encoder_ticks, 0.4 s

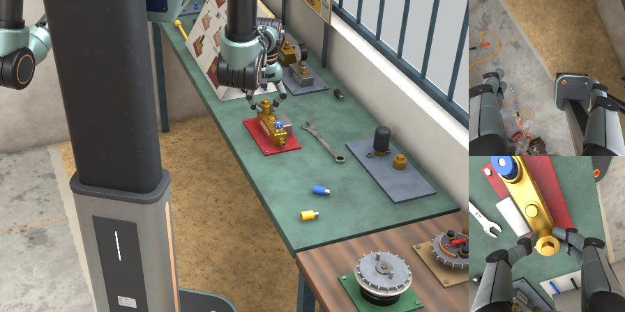R joints 0 -3 85 -2 -85 -100, 407 -222 68, -1 0 -100, -18 98 0, 23, tips 0 -21 144, 12 16 145, -12 22 146. L joints -25 5 129 0 -89 92, 330 268 196, 25 8 -97, -1 -100 -8, 126, tips 0 75 145, 12 -74 147, -12 -74 147. Torso joints 931. Base. Camera -1137 -524 1043, 78 20 -59, 24 -97 -1
2044,2019,3018,2020,1075,911,23,0,-21,144,12,16,145,-12,22,146,1758,2110,3512,2046,1034,3091,126,0,75,145,12,-74,147,-12,-74,147,931,0,0,2048

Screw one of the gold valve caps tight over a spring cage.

2054,2015,3010,2017,1079,922,14,0,-22,144,12,17,145,-12,23,146,1761,2112,3510,2048,1033,3092,126,0,75,145,12,-74,147,-12,-74,147,931,0,0,2048
